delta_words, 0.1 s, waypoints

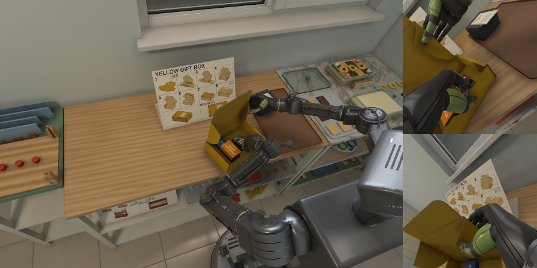R 269 788 722, -87 21 -44, -46 -1 89, 44, tips 14 16 124, 21 75 126, 4 75 126, -12 76 121, -27 80 110. L 314 922 571, 0 100 2, 20 2 -98, 0, tips 20 -41 124, 23 -54 125, 8 -49 124, -12 -44 119, -28 -50 109. Base. Camera 980, 6 82 58, 100 -7 0

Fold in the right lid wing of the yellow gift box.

R left 12 near 10 tipaway 0 close 8t501499500i500491500m500490500r500493500l500493500 L right 4 down 12 near 2 tipnear 1t501462478i497521489m497510494r500500500l500500500 B500500500
